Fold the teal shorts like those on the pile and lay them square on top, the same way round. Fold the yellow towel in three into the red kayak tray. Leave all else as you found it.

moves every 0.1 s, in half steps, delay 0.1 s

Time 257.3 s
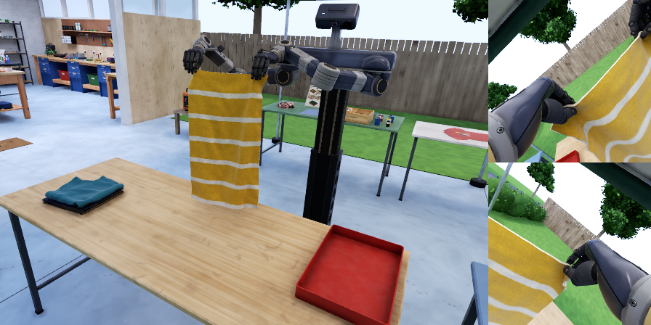C521 R453535613494584446489445417000t519548621i520559625m504545624r488547622l472549609e503552703 L519537596467584457552554567000t515460625i522449626m503452625r487453622l472451609e590531572

hold
hold
hold
hold
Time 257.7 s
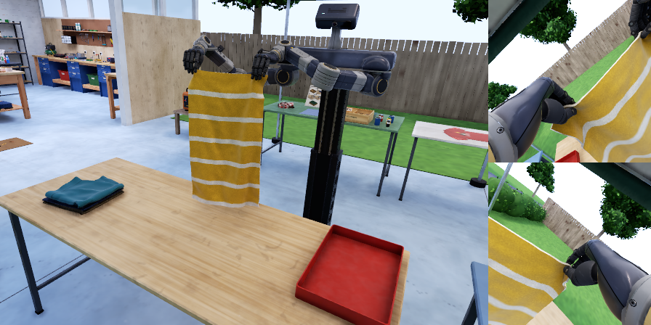C521 R453535613494584446489445417000t519548621i520559625m504545624r488547622l472549609e503552703 L519537596467584457552554567000t515460625i522450626m503452625r487453622l472451609e590531572

hold
hold
hold
hold
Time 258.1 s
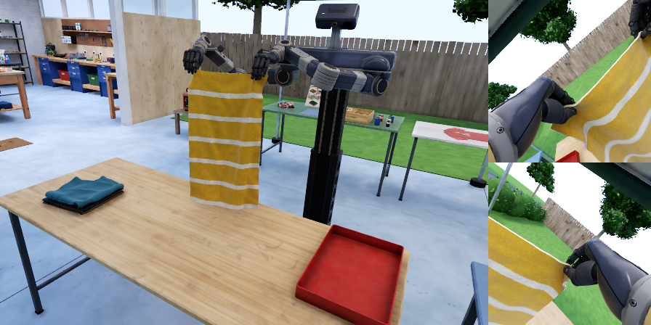C521 R453535613494584446489445417000t519548621i520559625m504545624r488547622l472549609e503552703 L519537596467584457552554567000t515460625i522450626m503452625r487453622l472451609e590531572

hold
hold
hold
hold
